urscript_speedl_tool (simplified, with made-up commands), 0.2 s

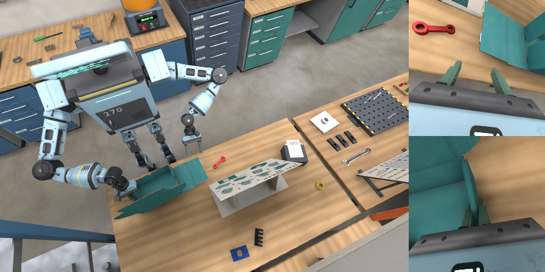R -417 1110 234, 32 87 -37, -90 16 -41, 9. L -101 1101 508, 17 70 -69, -92 -14 -37, 68. Base. Camera 1151, -3 87 49, 100 4 0

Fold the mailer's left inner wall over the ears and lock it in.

right: speedl(in_tool([0.000, 0.000, 0.000, 0.00, 0.00, 0.00]), a=5)
right: rq_move(255)
left: speedl(in_tool([0.006, -0.026, 0.108, -0.13, 0.19, 0.04]), a=5)
left: rq_move(97)
set_base([0.000, 0.000, 0.00])
